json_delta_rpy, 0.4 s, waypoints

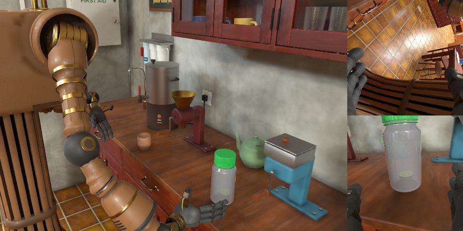R 390 -577 68, 96 26 -1, 26 -96 0, 126, tips 0 -75 145, 23 74 147, 0 74 147, -23 74 147. L 261 74 119, -15 -85 -50, -59 -33 74, 119, tips 0 69 145, 23 -67 146, 0 -67 147, -23 -67 146. Camera -177 -1209 704, 53 77 -36, 83 -56 1

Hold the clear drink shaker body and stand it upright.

{"right": {"position": {"x": -1.2, "y": -0.3, "z": 0.7}, "rotation": {"roll": 0.0, "pitch": 0.0, "yaw": -0.1}, "thumb": {"thumb_x": 0.0, "thumb_y": -0.4, "thumb_z": -0.2}, "index": {"index_x": 0.0, "index_y": -0.1, "index_z": 0.1}, "middle": {"middle_x": 0.0, "middle_y": -0.1, "middle_z": 0.1}, "ring": {"ring_x": 0.0, "ring_y": -0.1, "ring_z": 0.1}}, "left": {"position": {"x": -0.2, "y": 0.2, "z": 0.7}, "rotation": {"roll": 0.0, "pitch": -0.1, "yaw": -0.1}, "thumb": {"thumb_x": 0.0, "thumb_y": 0.2, "thumb_z": -0.4}, "index": {"index_x": 0.0, "index_y": 0.4, "index_z": 0.6}, "middle": {"middle_x": 0.0, "middle_y": 0.1, "middle_z": 0.1}, "ring": {"ring_x": 0.0, "ring_y": 0.6, "ring_z": -0.3}}}
